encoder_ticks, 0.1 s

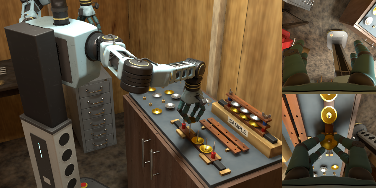R joints 85 128 -99 124 -95 77 26, 218 -519 120, 0 0 -100, -86 50 0, 19, tips 19 -17 130, 19 18 131, -19 19 130, -19 -18 131. L joints 112 54 -84 121 -66 103 -19, 362 172 332, 0 0 -100, 0 -100 0, 112, tips 19 66 131, 19 -66 131, -19 -66 131, -19 66 131. Torso joints 713. Base. Camera -776 -1010 831, 70 53 -48, 59 -81 -2
3011,3503,921,3456,969,2926,2348,19,19,-17,130,19,18,131,-19,19,130,-19,-18,131,3325,2662,1089,3427,1297,3220,1828,112,19,66,131,19,-66,131,-19,-66,131,-19,66,131,713,0,0,2048

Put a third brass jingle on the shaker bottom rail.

3008,3500,910,3454,963,2914,2350,4,19,-10,128,19,6,127,-19,7,127,-19,-5,126,3325,2663,1089,3428,1297,3220,1828,112,19,66,131,19,-66,131,-19,-66,131,-19,66,131,713,0,0,2048
